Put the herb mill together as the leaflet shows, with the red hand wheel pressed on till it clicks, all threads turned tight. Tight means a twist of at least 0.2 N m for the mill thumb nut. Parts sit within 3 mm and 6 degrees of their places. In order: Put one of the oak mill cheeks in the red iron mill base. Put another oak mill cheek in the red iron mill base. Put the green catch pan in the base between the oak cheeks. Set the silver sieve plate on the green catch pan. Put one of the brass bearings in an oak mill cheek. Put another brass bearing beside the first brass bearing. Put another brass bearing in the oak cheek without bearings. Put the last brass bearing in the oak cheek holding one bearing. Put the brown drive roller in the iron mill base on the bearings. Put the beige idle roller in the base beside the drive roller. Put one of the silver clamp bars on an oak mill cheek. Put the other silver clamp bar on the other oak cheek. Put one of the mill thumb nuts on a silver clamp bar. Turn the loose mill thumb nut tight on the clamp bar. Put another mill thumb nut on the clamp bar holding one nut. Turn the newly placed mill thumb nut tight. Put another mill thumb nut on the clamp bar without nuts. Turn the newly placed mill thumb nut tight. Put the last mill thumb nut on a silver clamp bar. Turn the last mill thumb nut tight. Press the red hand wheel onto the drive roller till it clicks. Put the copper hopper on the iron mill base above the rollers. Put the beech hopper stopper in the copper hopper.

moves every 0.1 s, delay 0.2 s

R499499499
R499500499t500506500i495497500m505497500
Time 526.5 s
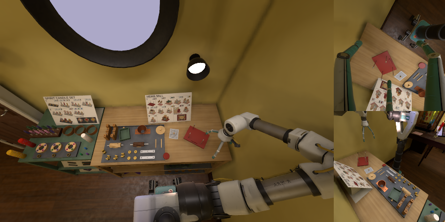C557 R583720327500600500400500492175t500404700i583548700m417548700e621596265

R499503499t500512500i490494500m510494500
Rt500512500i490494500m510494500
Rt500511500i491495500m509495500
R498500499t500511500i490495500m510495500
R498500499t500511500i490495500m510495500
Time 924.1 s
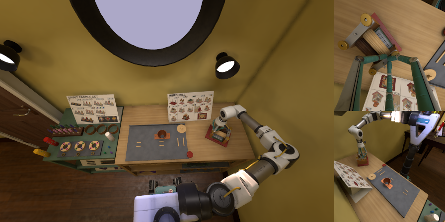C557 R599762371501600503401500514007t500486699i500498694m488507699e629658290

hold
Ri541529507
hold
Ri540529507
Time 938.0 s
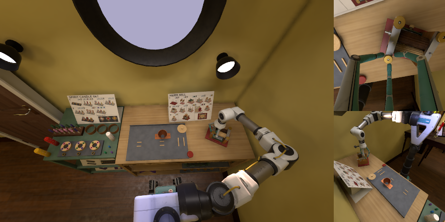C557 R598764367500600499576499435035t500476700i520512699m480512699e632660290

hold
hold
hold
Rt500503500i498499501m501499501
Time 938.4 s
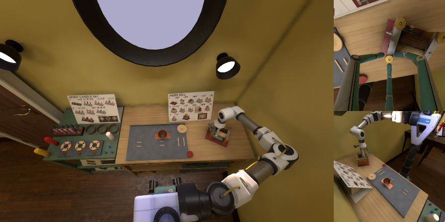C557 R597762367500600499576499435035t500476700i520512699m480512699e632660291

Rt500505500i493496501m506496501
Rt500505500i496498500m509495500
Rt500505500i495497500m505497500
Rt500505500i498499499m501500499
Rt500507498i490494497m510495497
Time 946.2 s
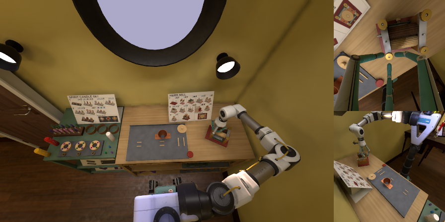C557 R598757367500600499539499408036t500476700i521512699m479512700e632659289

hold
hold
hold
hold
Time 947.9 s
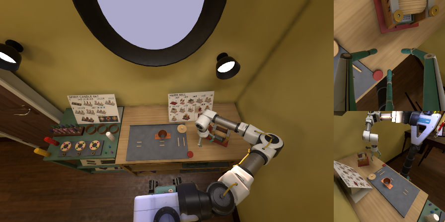C557 R572764346528596492536482408083t500452700i541524699m458524700e621662307

R458524466497500488500e450527536
R466523473498500491500e458523527
R475523479498500494500
R484521486499500496500
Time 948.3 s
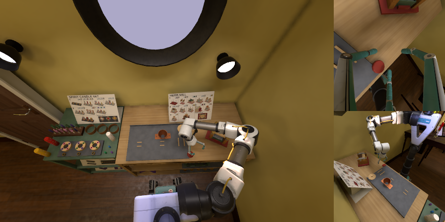C557 R560771335542590489533474409083t500452700i541524699m458524700e605672322

R492519492
hold
R499507498
hold
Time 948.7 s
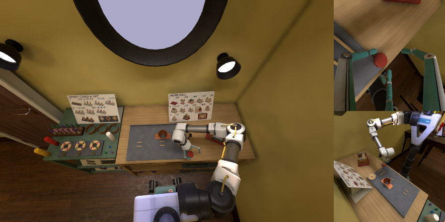C557 R553778329548587487531470410083t500452700i541524699m458524700e597677327

hold
hold
hold
R498505499
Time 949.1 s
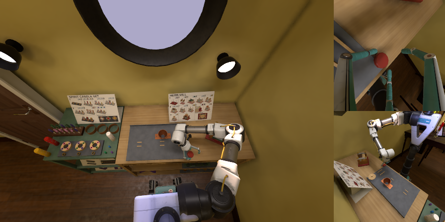C557 R553781328549586487531469410083t500452700i541524699m458524700e596678327

R498512498500499501500
R498516498
R499515498
R499510499
hold
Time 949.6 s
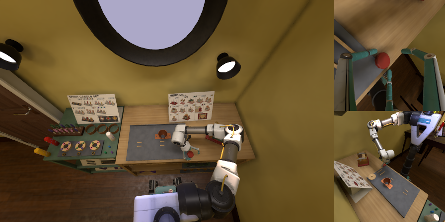C557 R552784328548587487532469410083t500452700i541524699m458524700e595680327

hold
hold
hold
Rt500513500i490494500m511494500
Rt500515500i488493502m513493500
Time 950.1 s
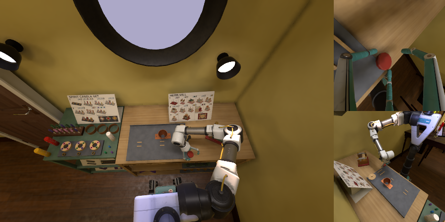C557 R552786328548587488532470410083t500452700i541524699m458524700e595681327

Ri486492501
Ri486492501
Rt500505499i485491499m506494499
Rt500507499i485491498m508491498
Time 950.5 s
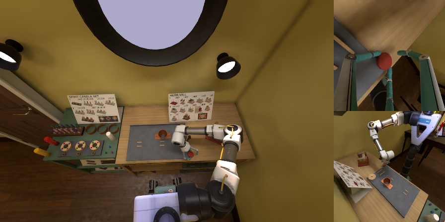C557 R552786328548587488532470410058t500464700i528516701m468520700e595681327

Rt500509499i485491498m510489498
Rt500511499i487492498m511486497
Rt500512498m512484496
Rt500513497m513482495
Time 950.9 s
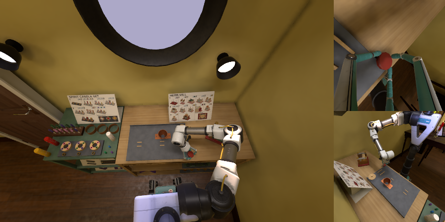C557 R552786328548587488532470410042t500465700i509505699m470519700e595681327

hold
hold
R499490499
R500481500500499500500
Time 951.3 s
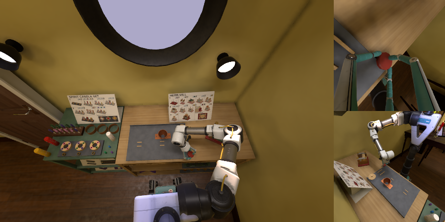C557 R552786328548587488532470410036t500466700i503501698m469519700e595681327

R503471506498493499500
R508467514495486497500
R513472523491476495500
R517481530488468493500
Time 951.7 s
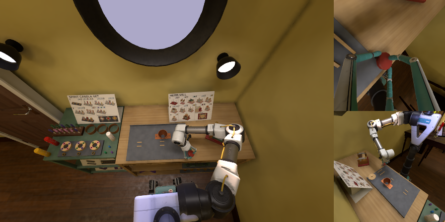C557 R553781329548587488535469411036t500466700i503501698m469519700e596679327

R519489534485464491500
R520493536483462490500
R520494537482462489500
R521494537481462488500
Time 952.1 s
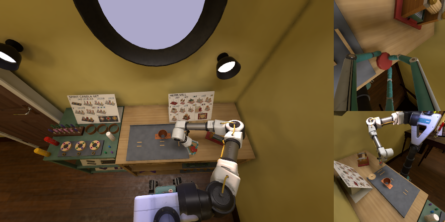C557 R559775339557582495558456431036t500466700i503501698m469519700e595673329

R521494537480462487500
R521494537480463487500
R521494537479464486500e484485510
R521494537478466485500e483485510
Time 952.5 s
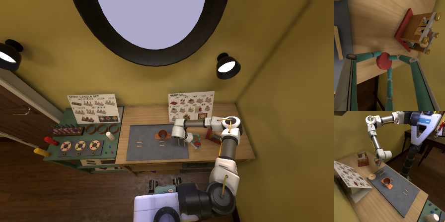C557 R566773351567574504571437469036t500465700i503501698m469519700e590669333

R521495537477467483500
R521495536476468482500
R521495536475468481500
R521494537475469481500
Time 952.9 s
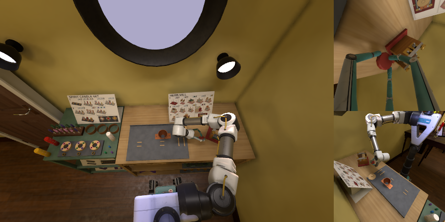C557 R573772363575565513564424511036t500465700i503501698m470519700e584665336

R521494537474471480500e486499505
R522495537474472479500e489505503
R522495537473474478500e488508503
R522496536473475478500e493511501
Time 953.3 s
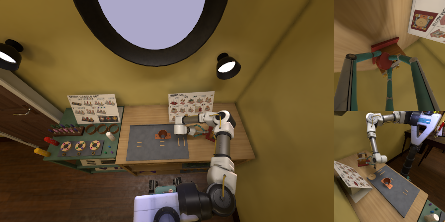C557 R581770375581554523538422549036t500465700i503501698m470519700e578663339

R520498534477480481500e495511500
R517502529482485485500
R512507521489491490500
R507511512
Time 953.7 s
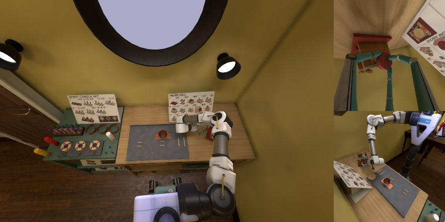C557 R588769387585543530506434575036t500465700i503501698m470519700e575665339

R503510505
hold
R500501499500499500500
hold
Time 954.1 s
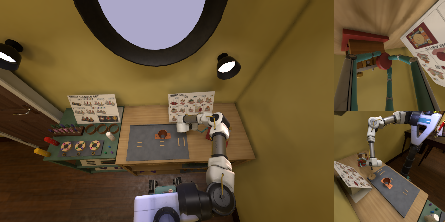C557 R591772391586539532498440580036t500465700i503501698m470519700e572669339

hold
hold
R499499499
R500499499
R502500498e507506497
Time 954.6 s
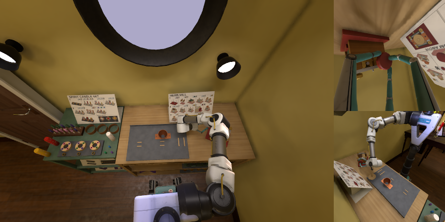C557 R591772391586540533497440580036t500465700i503501698m470519700e572670339

R504500497e512507495
R506500495500501500500e514508494
R507499495
R506498496
R505498496
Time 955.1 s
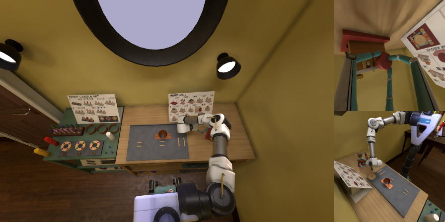C557 R592772391586540533497440580036t500465700i503501698m470519700e575671338

R505498496
R506498495
R506498495t500502500m503496500
R506498495t500503500m504494499
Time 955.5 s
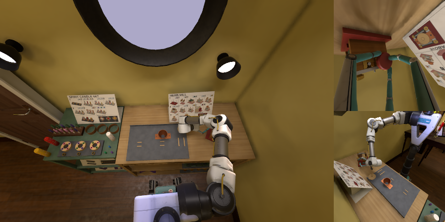C557 R594773390586540532498440580036t500465700i503501698m470519700e577671338

R505498496t500504500m505492499
R504498497t500507499m507489498
Rt500509498m508487497
Rt500511498m509485497
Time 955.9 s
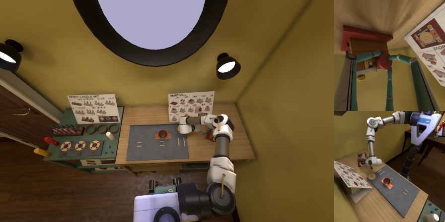C557 R596772389586540532498440580037t500464700i503501698m470519700e579671337

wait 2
R500498499t500503500m502496500
R497498500t500504500m502493500
R495498501t500506499m503491499
R494498501t500508499m505488498
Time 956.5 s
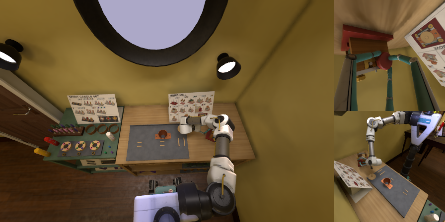C557 R597772389586540532498440580037t500465700i503501698m470519700e579671337

R494498501t500510498m507487497
Rt500512497m509486496
hold
hold
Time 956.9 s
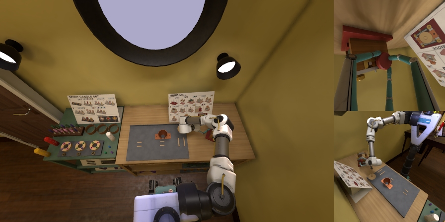C557 R595772390586540532498440580037t500464700i503501698m469518700e578671337

hold
Rt500485500i512508501m487507500
Rt500480500m482510500
Rt500479500i510506501m481512500
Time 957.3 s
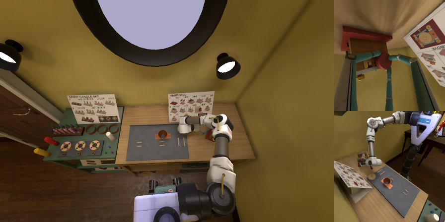C557 R595772390586540532498440580037t500465700i503501698m468518700e577671338

R499499499t500494500m494505500
Rt500505500m505498500
Rt500509500m508495500
Rm507496500
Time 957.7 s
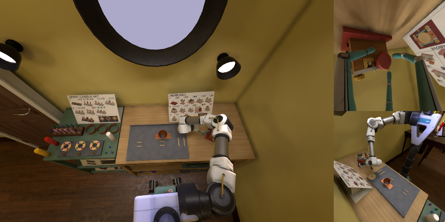C557 R594772390586540532498440580074t500444700i515509699m450528700e577671338

hold
hold
hold
R499488498
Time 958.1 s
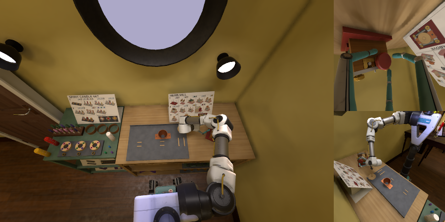C557 R595772390586540532498440580061t500453700i515509699m459523700e577671338

R499478498
R499470499
R499469499
R500476499t500502500
Rt500506500
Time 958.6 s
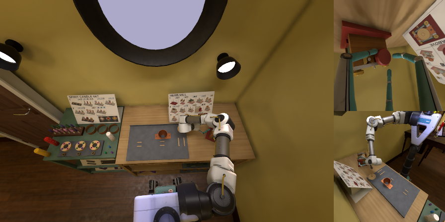C557 R594768390586540532498440580062t500452700i515509699m459523700e579668338

Rt500510500
Rt500513499
Rt500514499
Rt500514499
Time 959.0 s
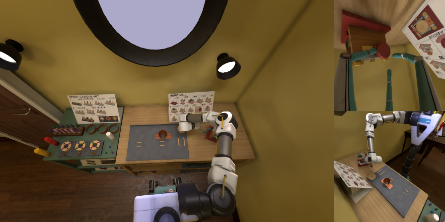C557 R594763390586540532498440580063t500451700i515509699m459523700e581664338

Rt500512499
Rt500509500
R501497503t500504500i521512500m505497500
R500490503t500498500i526515500m500500499
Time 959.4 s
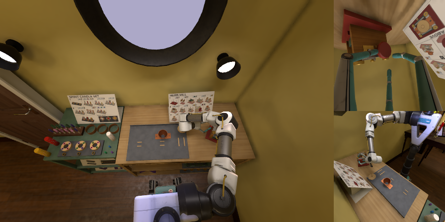C557 R595762389586540531499441581059t500456699i515509699m459523700e581663338

R498482502502499501500t500492500i527516500m494504500
R490472500503501504500t500487500i519511500m488507500
R479467496504503508500t500488500
R460473491506506515500t500494500i505503500
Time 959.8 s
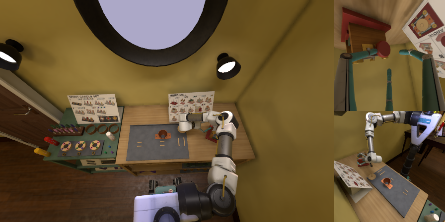C557 R595761390586540532498440580081t500451699i539522699m460523699e582662338

R444484488508509522500t500501500
R430496486510512528500
R424503485510515532500
R420506485510518533500
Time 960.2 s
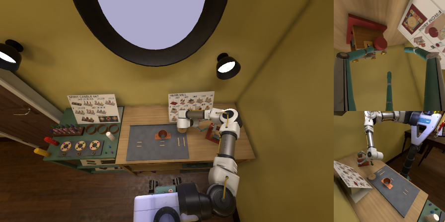C557 R585753388581549530510437577103t500441700i549529700m451528700e584656337

R420507484509519533500
R419508484507521533500
R419509484506522533500
R419509485504523532500
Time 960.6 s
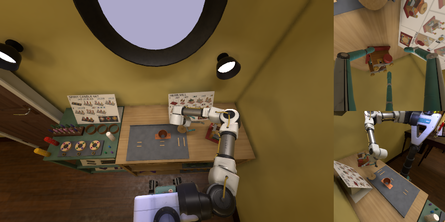C557 R560756383566572524544438565102t500442700i549529700m450528700e583657337

R420510485503524532500
R421510485501525531500
R422510485499526530500
R426510486497525528500
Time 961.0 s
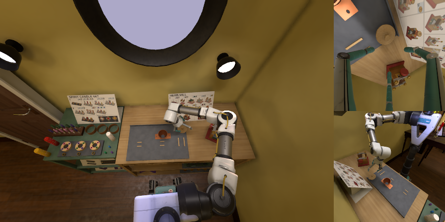C557 R537760379546587517573452550102t500442700i549529700m450528700e580663338

R430510487496524525500
R437509488496520522500
R444509489496517518500
R454511491497512513500
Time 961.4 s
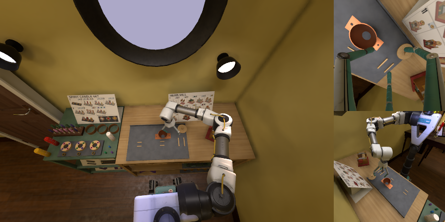C557 R510765374517598506595482524102t500442700i549529700m450528700e577671338

R464514492498508508500
R477516495
R487516496
R494511498
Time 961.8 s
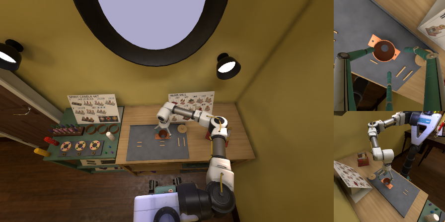C557 R495768371503600501599497510102t500442700i549529700m450528700e572677338

hold
hold
R499500499
hold
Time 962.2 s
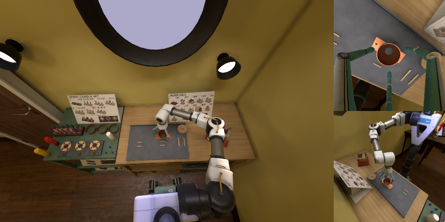C557 R490773370500600500600500508102t500442700i549529700m450528700e570680338

hold
R498507499500501500500
R497514499500502501500
R497518499
R497516499
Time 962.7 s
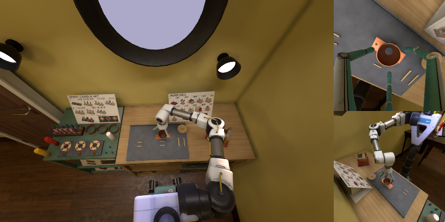C557 R490773370500600500600500508102t500442700i549529700m450528700e570680338

R499511499500501500500
hold
hold
hold
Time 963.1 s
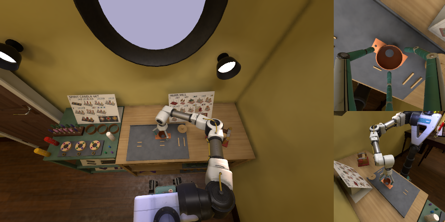C557 R489779370500600500600500506102t500442700i549529700m450528700e569683337

R499499499
hold
Rt500503500i498499500m502499500
Rt500505500i496498500m504498500
Rt500505500
Rt500505500i496497500m504498500
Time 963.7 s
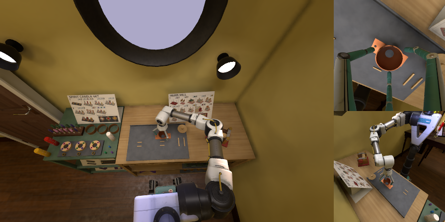C557 R490780370500600500600500505101t500443700i549529700m451528700e569683337

Rt500505500i496497500m504498500
Rt500505500i496497500m504498500
Rt500505500i496498500m504497500
Rt500505500i496498500m504497500
